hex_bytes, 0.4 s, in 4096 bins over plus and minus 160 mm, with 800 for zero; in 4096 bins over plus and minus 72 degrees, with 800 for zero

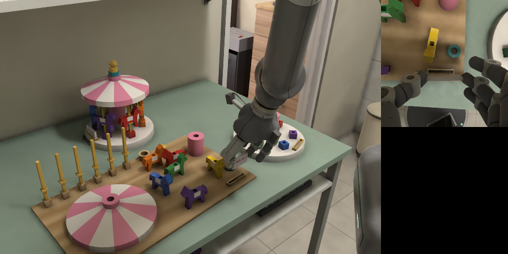R 136 543 790, -19 94 30, 75 -6 66, 55, tips 0 -40 175, 30 48 178, 0 39 179, -30 48 178. Base. Camera 635, 0 50 87, 100 -1 0

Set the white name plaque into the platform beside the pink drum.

81E9C361D8118067D5BB7800800800800800800800800800800800800800800800
